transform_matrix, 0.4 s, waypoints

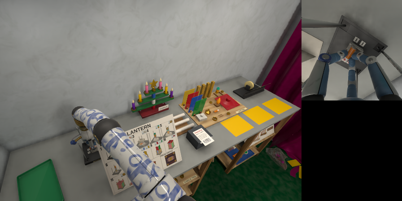R 636 196 62, -12 -1 -99, 99 -2 -12, 8, tips 0 -20 147, 5 5 146, -8 5 146. Base. Camera 16 113 858, 68 -34 -65, -45 -89 0
matrix: 0.020 0.992 -0.124 0.636 1.000 -0.021 -0.006 0.196 -0.009 -0.124 -0.992 0.062; gripper: 0.008; thumb: 0.000 -0.020 0.147; index: 0.005 0.005 0.146; middle: -0.008 0.005 0.146
base: 0.000 0.000 0.000

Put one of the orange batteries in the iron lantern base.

matrix: 0.029 0.992 -0.120 0.633 1.000 -0.029 0.003 0.191 -0.001 -0.120 -0.993 0.062; gripper: 0.000; thumb: 0.000 -0.014 0.145; index: 0.001 0.001 0.144; middle: -0.005 0.003 0.144
